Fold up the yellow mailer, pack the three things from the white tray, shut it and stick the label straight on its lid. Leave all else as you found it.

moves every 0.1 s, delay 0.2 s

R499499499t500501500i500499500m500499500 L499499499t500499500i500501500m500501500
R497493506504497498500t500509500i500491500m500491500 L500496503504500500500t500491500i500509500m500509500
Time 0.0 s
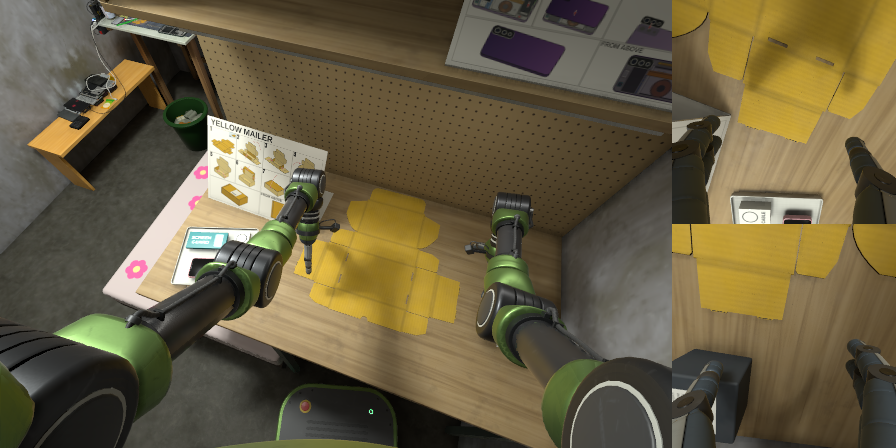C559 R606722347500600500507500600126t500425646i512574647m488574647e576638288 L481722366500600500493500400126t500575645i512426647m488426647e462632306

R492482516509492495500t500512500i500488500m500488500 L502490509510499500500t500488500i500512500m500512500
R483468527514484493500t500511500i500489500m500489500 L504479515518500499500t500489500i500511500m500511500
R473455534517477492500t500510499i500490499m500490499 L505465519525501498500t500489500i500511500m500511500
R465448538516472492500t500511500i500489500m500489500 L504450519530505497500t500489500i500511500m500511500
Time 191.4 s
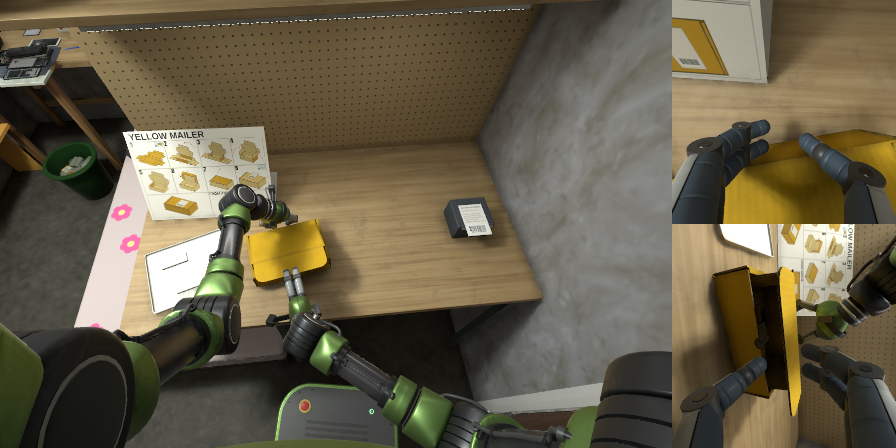C559 R472707335473535590490406534036t500473646i512526647m488526647e554653243 L456722388499595531600500503030t500524645i512477647m488477646e444645287

hold
hold
hold
Rt500505500i500495500m500495500
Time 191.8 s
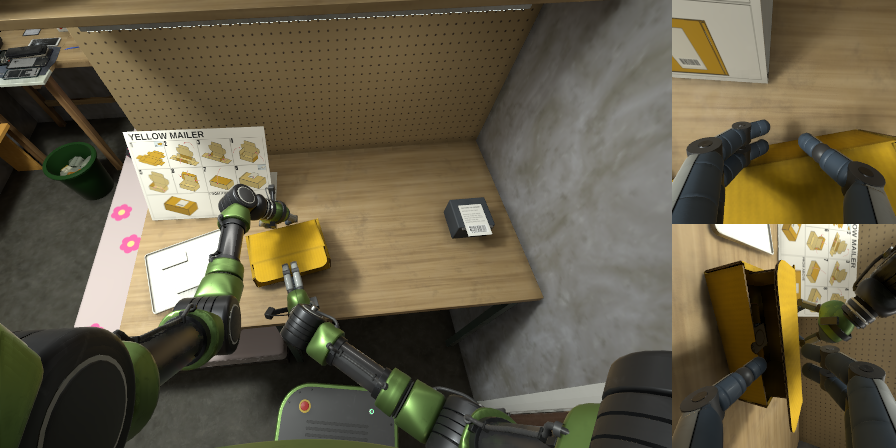C559 R471708338473535590490406534036t500473646i512526647m488526647e553653245 L456722388499595531600500503030t500524645i512477647m488477646e444645287

Rt500506500m500494500
Rt500506500i500495500
Rt500506500i500494500m500494500
Rt500506500i500495500m500494500
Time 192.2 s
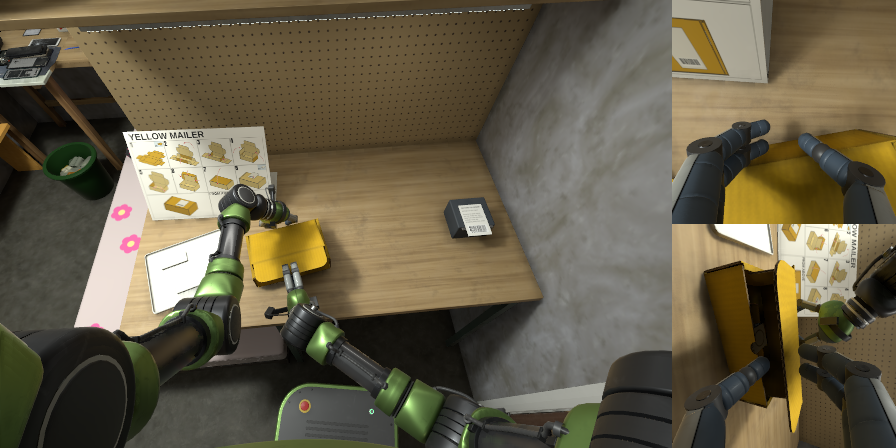C559 R471707338473535590490406534028t500477646i512523647m488522647e553653245 L456722388499595531600500503030t500524645i512477647m488477646e444645287

Rt500506500i500495500m500494500
Rt500506500i500494500m500494500
Rt500506500i500494500m500494500
Rt500506500i500494500m500494500
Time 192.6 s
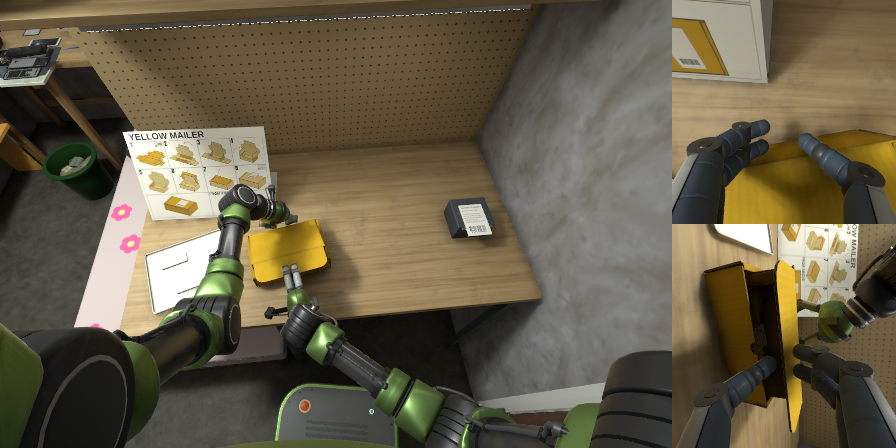C559 R471707338473535590490406534013t500485646i512516647m488515647e553653245 L456722388499595531600500503030t500524645i512477647m488477646e444645287

Rt500506500i500494500m500494500
Rt500506499i500494499m500499499
Ri500494499
Ri500497498m500495498
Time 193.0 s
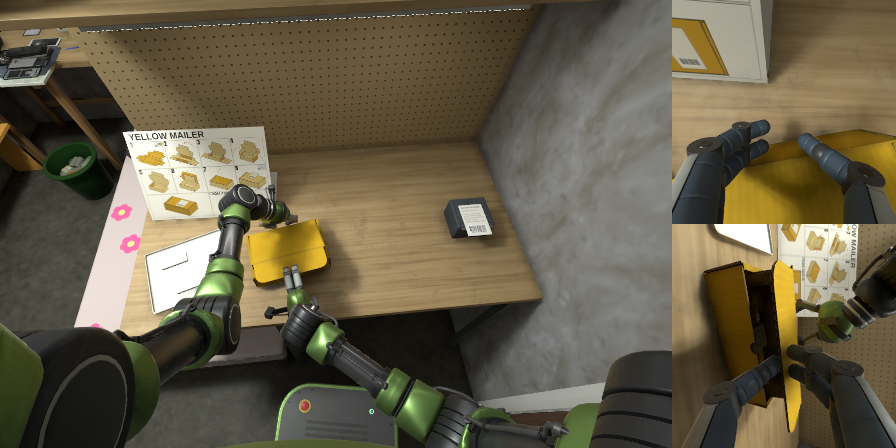C559 R471707338473535590490406534002t500491646i512510647m488511647e553653245 L456722388499595531600500503030t500524645i512477647m488477646e444645287

Rt500508496i500494497m500491497
Rt500512494i500490495m500488496
Rt500513493i500489495
Ri500490496
Rt500512494
hold
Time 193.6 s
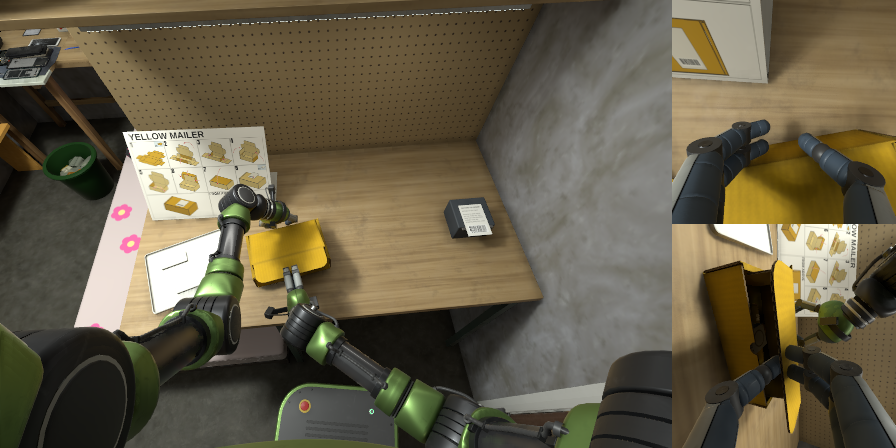C559 R471707338473535590490406534000t500493645i512509646m488509646e553653245 L456722388499595531600500503030t500524645i512477647m488477646e444645287

Rm500489496
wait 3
L501499497
L501499496
hold
L501499498
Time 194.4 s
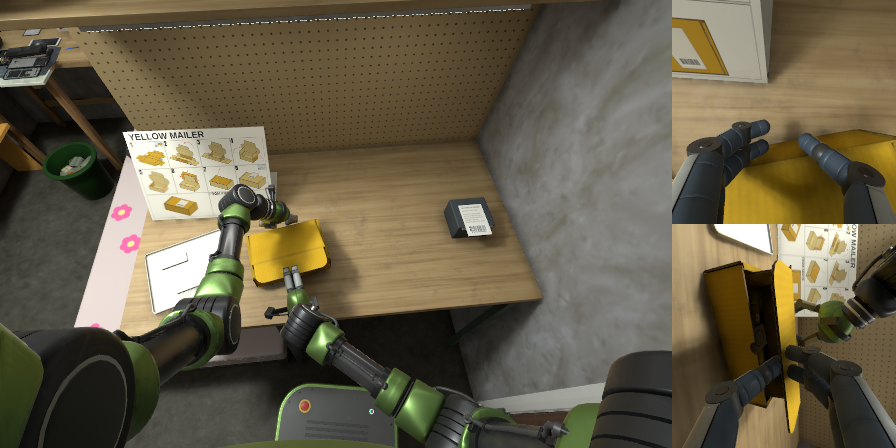C559 R471707338473535590490406534000t500493645i512509646m488509647e553653245 L456722387499595531600500503030t500524645i512477647m488477646e444645286

R500500502 L501499498
R499500504 L502499497
R499500506 L502499496
R499501507 L502500495t500501501
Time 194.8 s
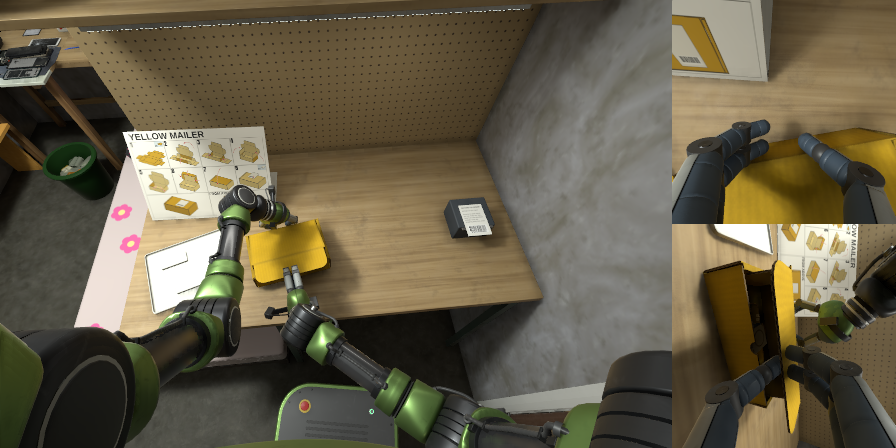C559 R471708338473535590490406534000t500493645i512509646m488509647e553653245 L456722387499595531600500503030t500524645i512477647m488477646e444645286

R498502508503500501500
R498504509507500502500
R498509510512500503500
R498514510514500504500i500492497 Lt500502500
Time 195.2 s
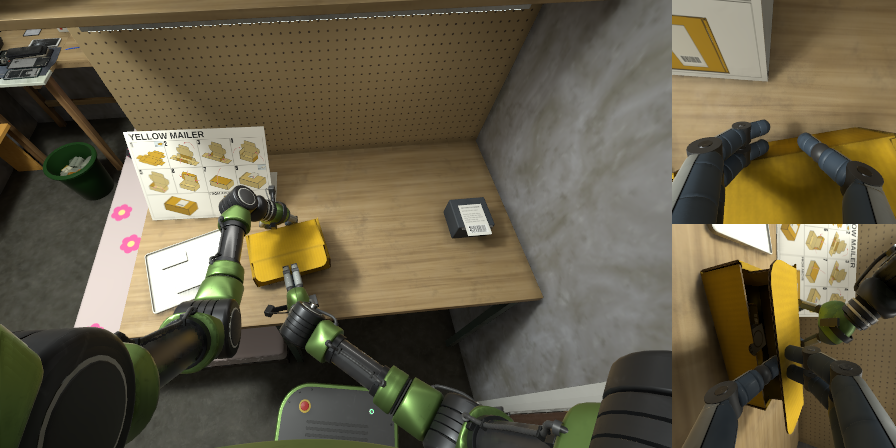C559 R470708340473533590490406532000t500491645i512508646m488508646e552653246 L456722387499595532600500504029t500523646i512477647m488477646e444646286

R497518512513500504500
R496518514509500503500 Lt500503500
R496516516501500501500
R496514516495500499500
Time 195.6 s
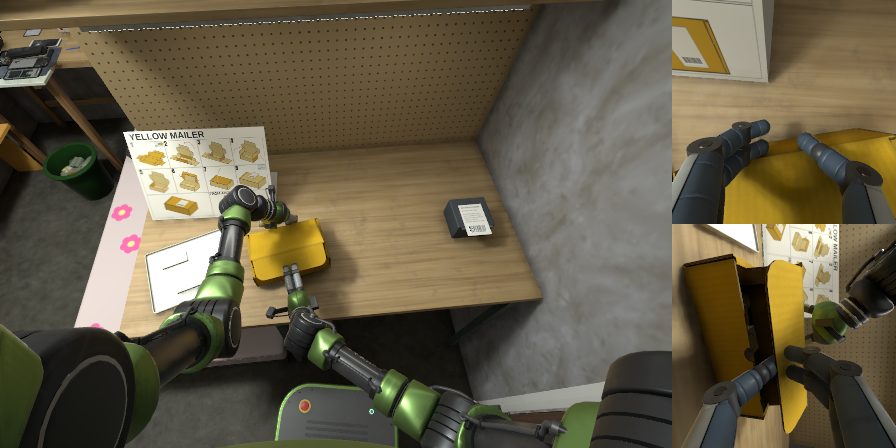C559 R469712342472517595495401516003t500489646i512509645m488509646e549653248 L456722388499595532600500504029t500523646i512477647m488477646e444646287

R497510514493500498500
Lt500503500
Rt500521491i500495500m500494500 Lm500500501
hold
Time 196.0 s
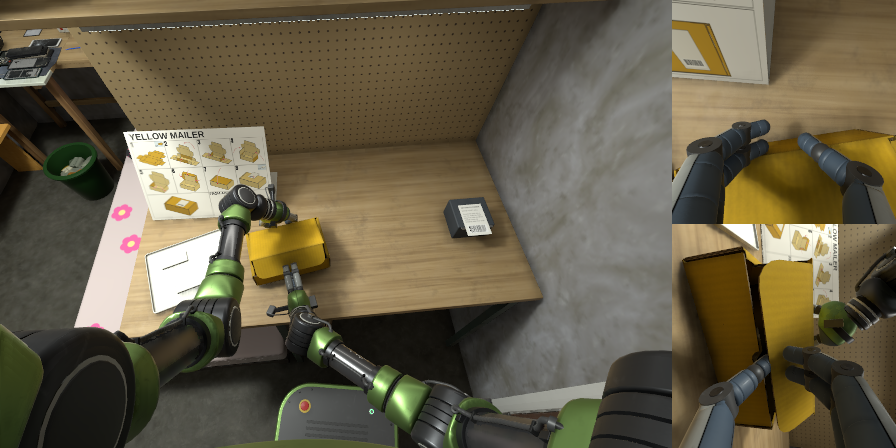C559 R468715345472517594495401516010t500480649i512507643m488507643e547652250 L456722389498595532600500505029t500523646i512477647m488477646e444645287

Lt500504500
hold
Rt500525490i500495500m500493500
R499500507
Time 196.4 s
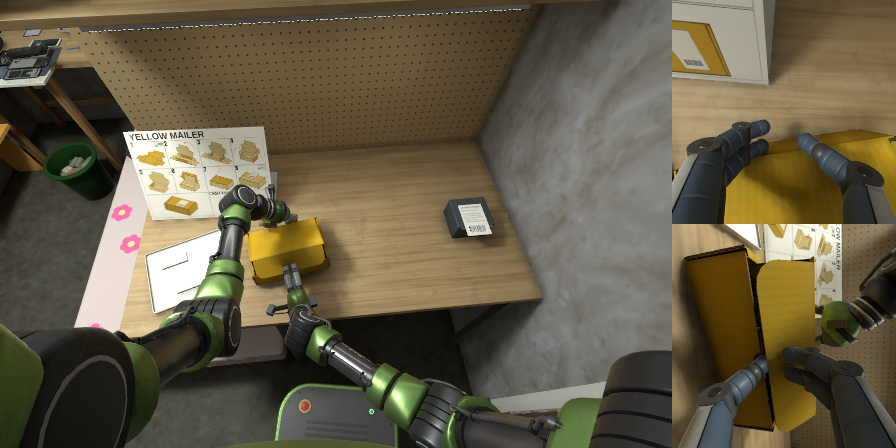C559 R468715345472518594494402517011t500479650i512507643m488507643e547652250 L456722388498595532600500505030t500523645i512477647m488477647e444645287

R499499507t500527489i500494500m500492500 Lt500504501
R499497507 Lm500500499
R499496507
R499497507
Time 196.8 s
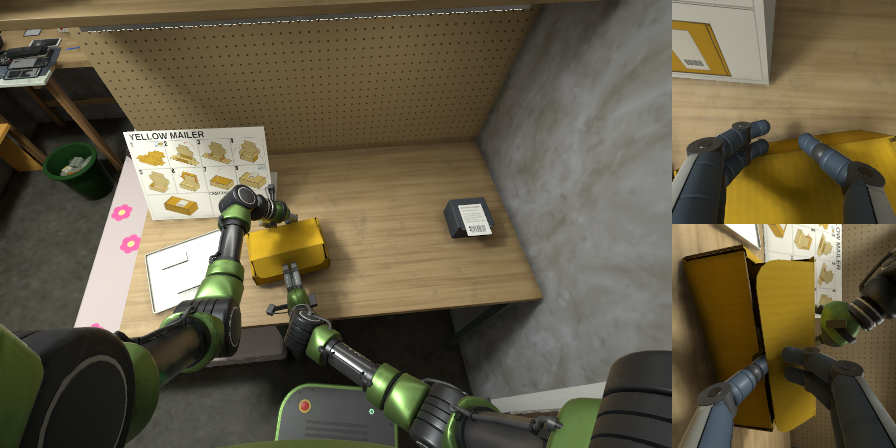C559 R468715345472518594494402517010t500479650i512506643m488507643e547652250 L456722388498595532600500505030t500524645i512477647m488477647e444646287

hold
hold
hold
R499501506t500525490
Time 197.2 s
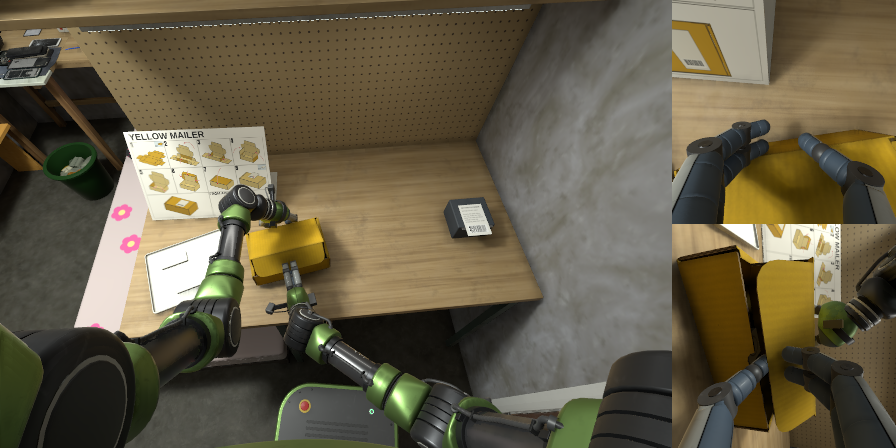C559 R468714345472518594494402517010t500479650i512507643m488507643e547652249 L456722388498595532600500505030t500524645i512477647m488477646e444646287

R499500507t500523490i500495500m500494500
R499500508t500522492i500496501m500495501
R499501508t500521492i500497501
R499502508m500496501 Lt500504501
R499503508t500520492i500498501 Lm500500501
hold
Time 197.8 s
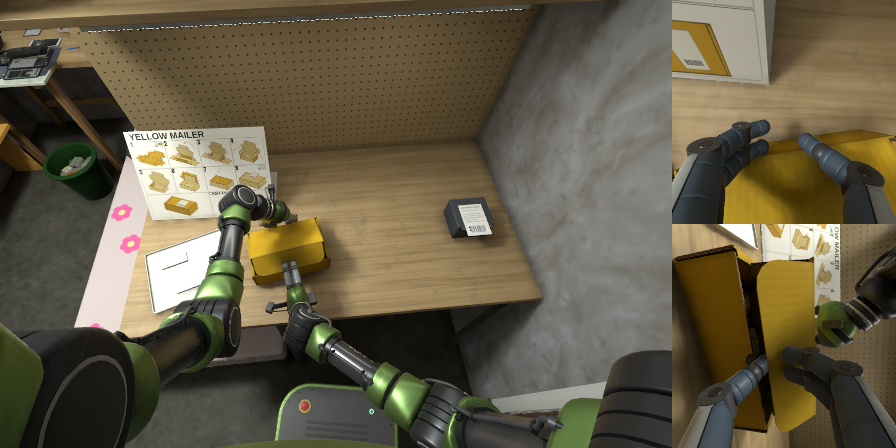C559 R468713346472518594494402517011t500479650i512507643m488507643e547652250 L456722388498595532600500505030t500524645i512477647m488477646e444646287

Rt500520493
Rm500496502
Rt500520493i500498502
Lt500504500m500501499
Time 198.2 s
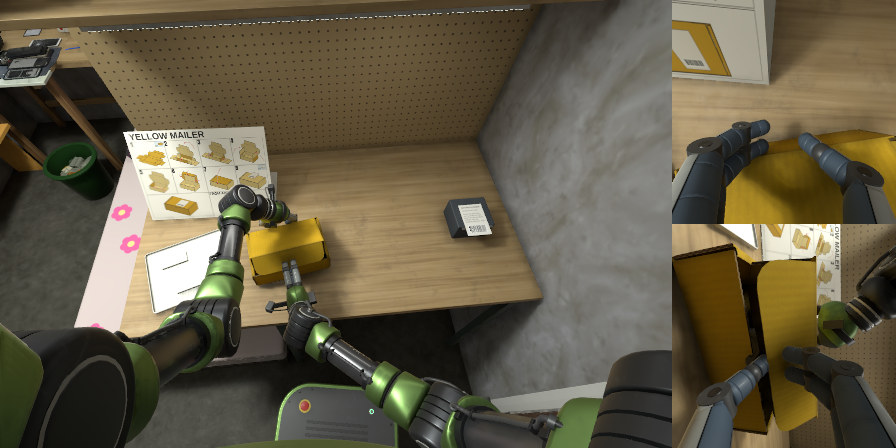C559 R468714347472518594494402517012t500478650i512507643m488507643e546652250 L456722388498595532600500505030t500524646i512477647m488477647e445646287

hold
Rt500508497 Lm500500499
Lm500499500
hold
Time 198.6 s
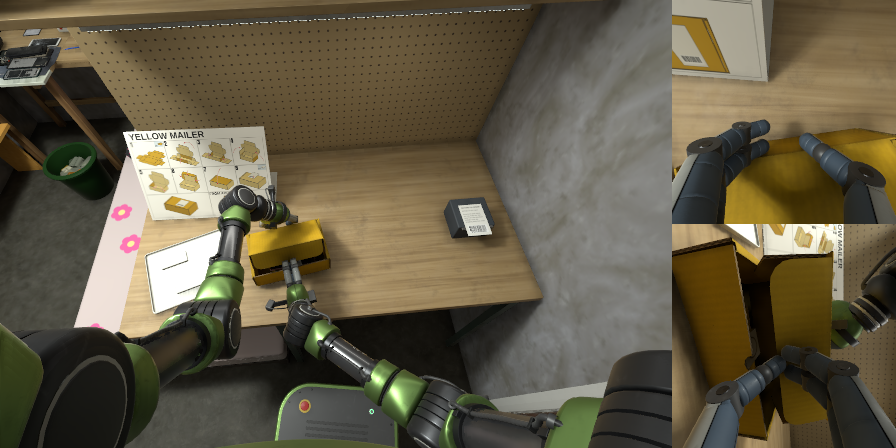C559 R468714347472520594494402519000t500494645i512506645m488506646e546652250 L456722387499595532600500504031t500525645i512477647m488478647e445646285

R500500501497500499500t500506497i500498499m500496498 L502501496
R500503500489501497500t500507497i500497499m500495498 L503500499499502500500
R500505500480502495500t500507496i500496498m500495498 L504498500499503500500t500502501
R500503500474502493500t500507496i500496498m500495498 L504494499
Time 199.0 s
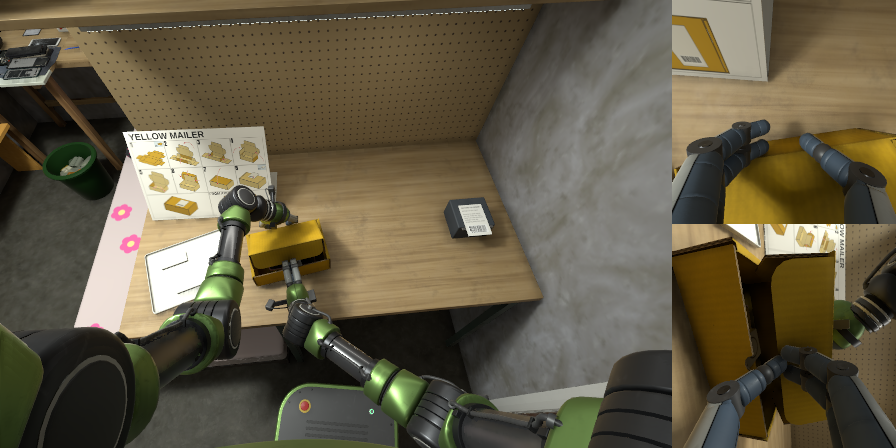C559 R468714347473522594493403521000t500495644i512505645m488505645e545652251 L456722387499595531600500504031t500525645i512477647m488477646e445646286

R500499500475501494500t500506497 L503491497
R500497499482500496500t500506497i500496498m500495498 L503491495t500501500
R500498499t500507497i500495498 L502492493
Rt500508497m500494498 L503492490t500499500
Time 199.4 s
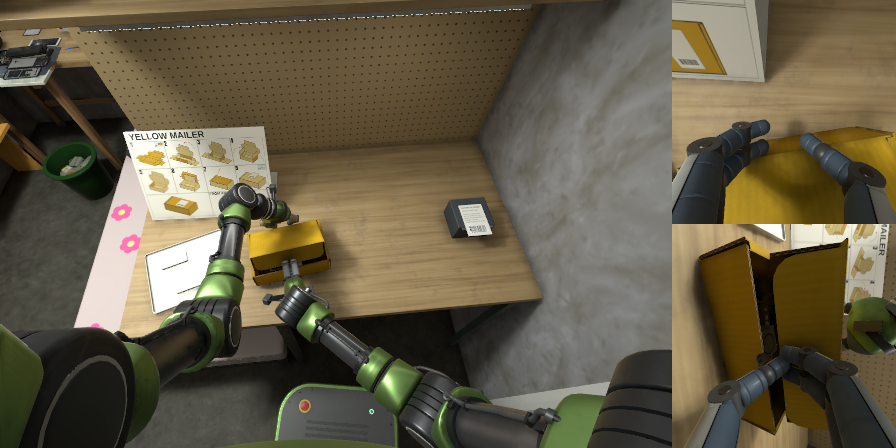C559 R468716347477548584487412547000t500497643i512504645m488504645e542651254 L457720387500595531600499502032t500526646i512477647m488477646e445646285

Rt500508496i500494498 L504491487t500498500
Rm500494498 L505491485t500498500
R500499501498500499500t500508496i500495498 L504491485
R499500504489500497500t500502500i500500501m500499500 L504494486m500504499
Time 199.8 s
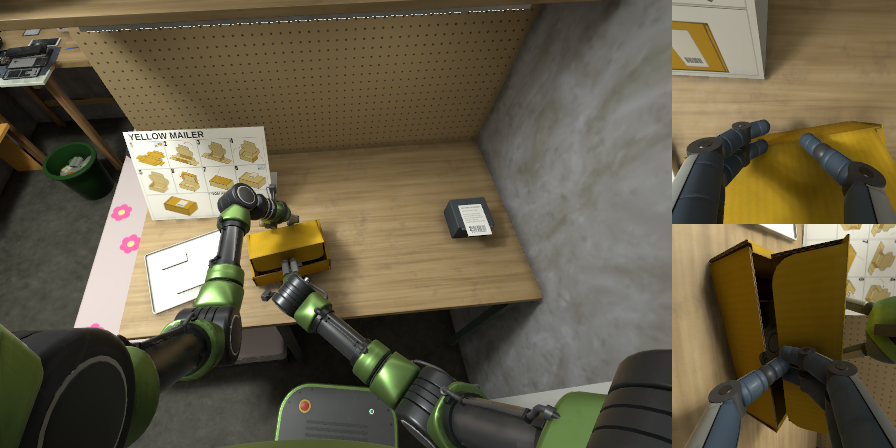C559 R468716347478553582486415551000t500497643i512504645m488503645e542651255 L458717384500595531600500501032t500525646i512477647m488474647e445648281

R498501507483500495500t500499501i500503502m500501501 L503497489m500506499
R499502507484500496500i500503501 L503500492m500506499
Ri500502500 L501502496
Rt500501499i500501500
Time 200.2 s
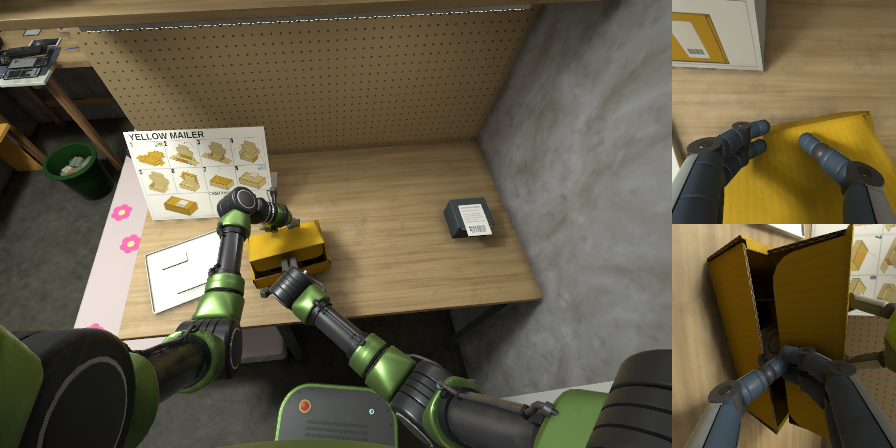C559 R468716348479561576484421559000t500496644i512504645m488504646e539650259 L459715380500595531600500501031t500524646i512477647m488475647e445649278

R500501502 Lm500504499
Rt500502500m500499500
Rt500502500 Lm500504499
R501499499500500500500 L501499499500500500500
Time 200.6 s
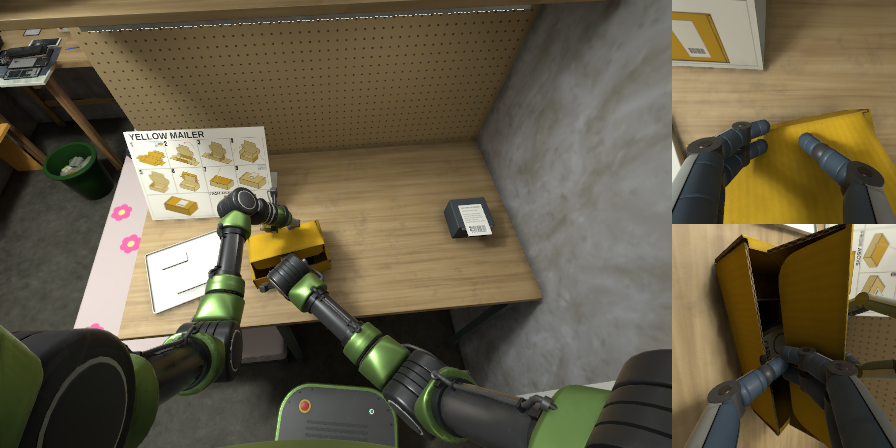C559 R468717348480568571482426565000t500495644i512504645m488504646e537649261 L459715380500595531600500501031t500524646i512477647m488476647e446649277

Rt500502499
Ri500501501 Lm500504499
Rt500502499
hold
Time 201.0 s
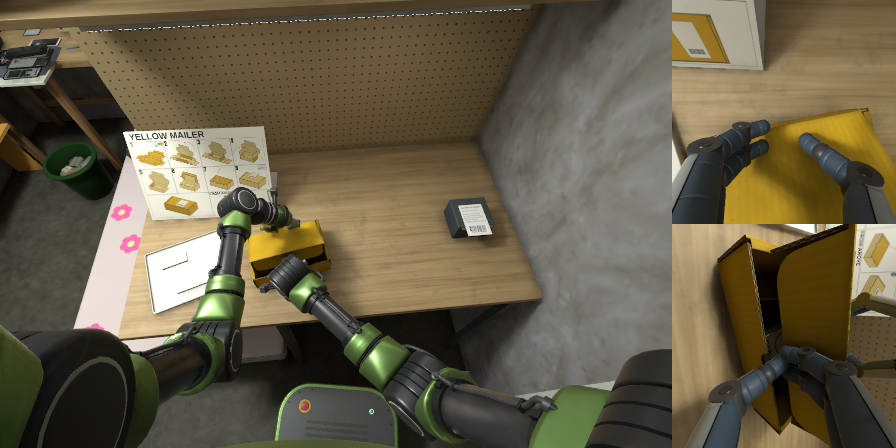C559 R468717348480567571482426565000t500496645i512504645m488504646e537649261 L459715380500595531600500501030t500524646i512477647m488478646e446649277

R500500502 L501501499
R500502504498500500500 L502504498
R500504506497501499500 L502506496
R500506504496501499500m500499499 L503507495499499500500
R501506502 L502508495
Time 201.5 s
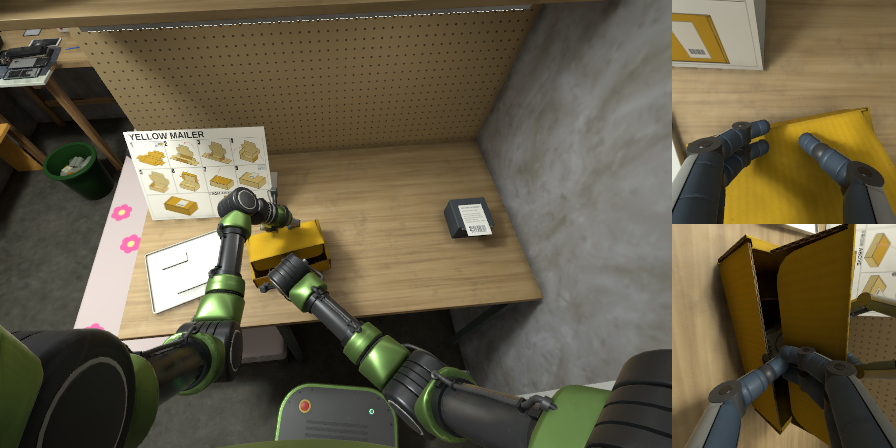C559 R468718349481569570482427566000t500496645i512504645m488504646e536648262 L459715380499595532600500501030t500524646i512477647m488477646e446649277

R502505499i500501500 L502508495
R502502497499500500500 L502508494m500502501
R503499494m500499500
R503495491499500500500 L503508494
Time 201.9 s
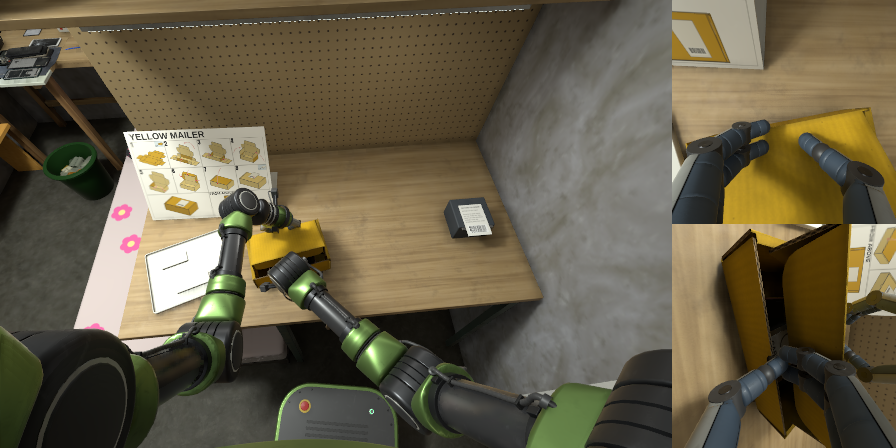C559 R468720348481570569482429568000t500495645i512503645m488504646e536648263 L459716380499595531600501501030t500524646i512477647m488477645e446649277

R505489486498500499500 L502509494t500500499
R505484483495500499500 L502510494m500502502
R505479482492500498500 L502511494
R504478488489500497500 L502509495
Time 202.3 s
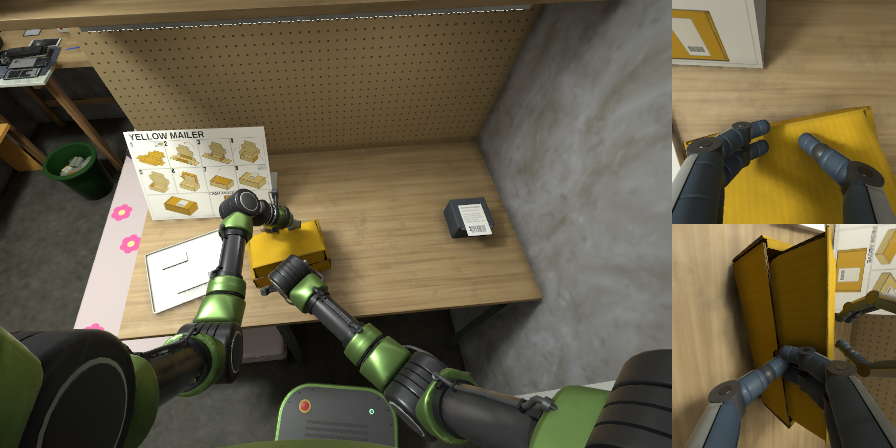C559 R469718344482572567481430569000t500496645i512505646m488504646e537649261 L459716379499595531600501501030t500524645i512477647m488477646e446649277

R498481506484500495500 L502509495
R494489524482500495500 L502506495t500500501
R491503534486500496500 L502497497
R492515533 L497484501
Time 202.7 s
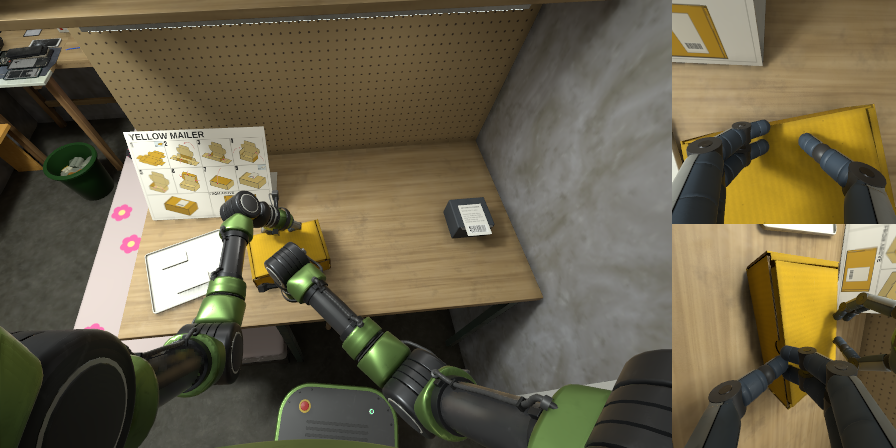C559 R469711344485583554478444580000t500496645i512505646m488504646e533647267 L459717379498595531600501501030t500524645i512477647m488478647e446649277

R495524522 L486471509m500501501
R498524510 L479465514m500499500
R501517502 L482474510m500498499
hold
